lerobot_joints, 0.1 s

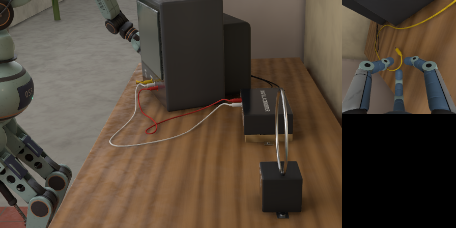R joints -44 52 96 -97 55 -32, 527 296 47, 77 -31 -56, -52 21 -83, 27, tips 0 -22 146, 19 11 147, -18 11 146. Torso joints 252. Base. Camera 765 -1733 569, -10 93 -35, 99 8 -6
{"j1.pos": -44.4, "j2.pos": 51.6, "j3.pos": 96.4, "j4.pos": -97.4, "j5.pos": 55.1, "j6.pos": -31.7, "grip.pos": 19, "thumb_x.pos": 0.0, "thumb_y.pos": -21.6, "thumb_z.pos": 146.2, "index_x.pos": 18.9, "index_y.pos": 10.6, "index_z.pos": 146.6, "middle_x.pos": -18.3, "middle_y.pos": 10.5, "middle_z.pos": 146.5, "t1.pos": 252.3, "forward.pos": 0.0, "left.pos": 0.0, "turn_left.pos": 0.0}

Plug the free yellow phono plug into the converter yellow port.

{"j1.pos": -43.2, "j2.pos": 52.2, "j3.pos": 94.8, "j4.pos": -97.3, "j5.pos": 54.5, "j6.pos": -32.8, "grip.pos": 19, "thumb_x.pos": 0.0, "thumb_y.pos": -20.9, "thumb_z.pos": 146.1, "index_x.pos": 18.7, "index_y.pos": 10.7, "index_z.pos": 146.7, "middle_x.pos": -18.6, "middle_y.pos": 10.6, "middle_z.pos": 146.6, "t1.pos": 252.3, "forward.pos": 0.0, "left.pos": -0.1, "turn_left.pos": 0.0}
